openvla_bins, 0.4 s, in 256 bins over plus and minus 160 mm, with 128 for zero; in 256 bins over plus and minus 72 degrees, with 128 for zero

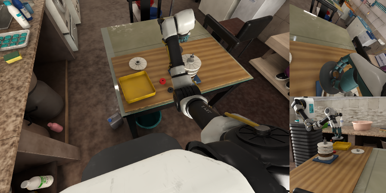R 179 -289 711, -1 52 85, 33 -81 49, 26, tips 15 25 124, 24 66 125, 7 65 125, -10 41 57, -22 41 51. Base. Camera 670, 1 -51 -86

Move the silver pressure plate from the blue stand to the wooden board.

92 138 186 128 129 130 30 128 128 128 128 128 128 128 128 128 128 128 128 128 128 128 128 128 128
